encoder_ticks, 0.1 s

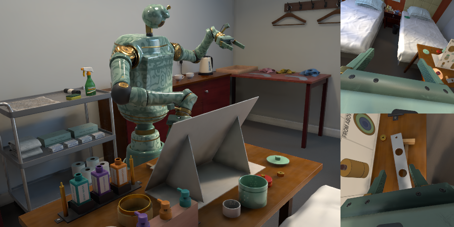R joints 61 52 -75 106 98 -145 18, 443 -389 79, 2 -62 -79, -100 1 -3, 58. L joints -1 75 41 136 95 -73 -134, 458 350 430, 88 -26 -40, -28 -96 0, 110. Torso joints 318. Base. Camera 1044 -1397 534, -50 82 -27, 86 51 -4
2743,2639,1196,3251,3161,395,2257,58,2041,2906,2510,3598,3131,1217,527,110,318,0,0,2048

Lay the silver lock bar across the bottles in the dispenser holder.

2745,2641,1181,3249,3181,393,2273,58,2041,2906,2509,3598,3130,1218,527,110,319,0,0,2048
